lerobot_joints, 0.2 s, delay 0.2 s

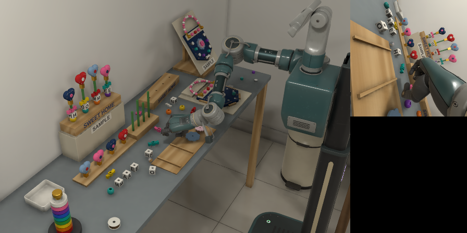R joints 93 -1 -116 101 25 -75 78, 530 178 47, 50 -22 -84, 72 64 27, 15, tips 17 26 106, 17 67 108, 6 44 74, -10 40 66, -21 39 60. Torso joints 623. Base. Camera -147 1460 1155, 38 -73 -57, -89 -46 0
{"j1.pos": 92.9, "j2.pos": -0.8, "j3.pos": -115.8, "j4.pos": 101.0, "j5.pos": 24.7, "j6.pos": -75.3, "j7.pos": 77.8, "grip.pos": 15, "thumb_x.pos": 17.4, "thumb_y.pos": 25.9, "thumb_z.pos": 106.2, "index_x.pos": 17.1, "index_y.pos": 67.5, "index_z.pos": 107.9, "middle_x.pos": 6.1, "middle_y.pos": 43.8, "middle_z.pos": 73.9, "ring_x.pos": -9.9, "ring_y.pos": 40.1, "ring_z.pos": 65.9, "little_x.pos": -21.4, "little_y.pos": 39.3, "little_z.pos": 59.6, "t1.pos": 622.6, "forward.pos": 0.0, "left.pos": 0.0, "turn_left.pos": 0.0}

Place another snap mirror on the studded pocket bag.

{"j1.pos": 92.3, "j2.pos": -11.3, "j3.pos": -115.7, "j4.pos": 86.1, "j5.pos": 28.6, "j6.pos": -65.1, "j7.pos": 59.0, "grip.pos": 15, "thumb_x.pos": 17.3, "thumb_y.pos": 25.8, "thumb_z.pos": 106.2, "index_x.pos": 17.1, "index_y.pos": 68.0, "index_z.pos": 107.8, "middle_x.pos": 6.1, "middle_y.pos": 44.0, "middle_z.pos": 74.0, "ring_x.pos": -9.9, "ring_y.pos": 39.8, "ring_z.pos": 65.6, "little_x.pos": -20.9, "little_y.pos": 39.2, "little_z.pos": 59.4, "t1.pos": 622.6, "forward.pos": 0.0, "left.pos": 0.1, "turn_left.pos": 0.0}
